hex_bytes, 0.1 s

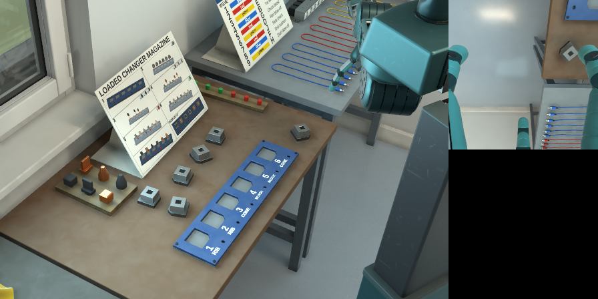R 450 992 1529, 0 100 0, -52 0 85, 148, tips 0 -84 153, 73 42 153, -73 42 153. Base. Camera 1264, 3 63 77, 100 -5 0

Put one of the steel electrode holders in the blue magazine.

800800800800800800000800800800800800800800800800951800800
